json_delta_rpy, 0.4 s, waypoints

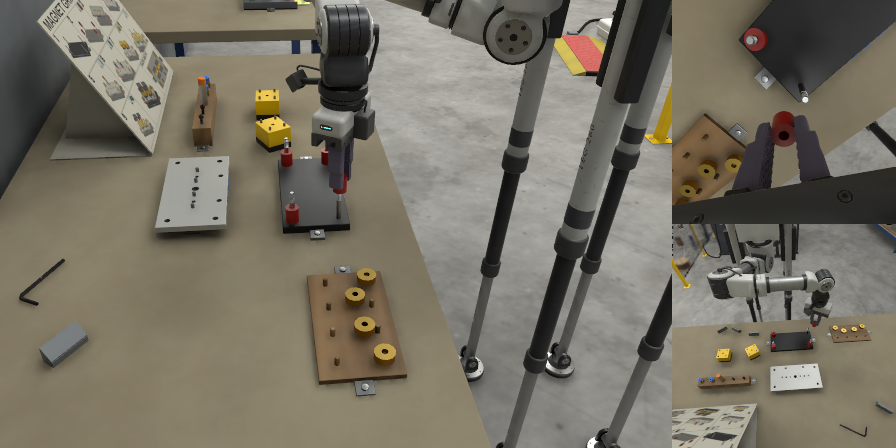R 581 248 111, 1 1 -100, -50 -87 -1, 20. Base. Camera 688 1062 608, -10 -81 -58, -99 11 2

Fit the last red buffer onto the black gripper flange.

{"arm": {"position": {"x": -2.5, "y": -26.4, "z": -5.7}, "rotation": {"roll": -0.3, "pitch": 0.3, "yaw": 0.0}, "grip": 0.00}, "base": {"forward": -0.2, "left": -0.2, "turn_left": 0.0}}
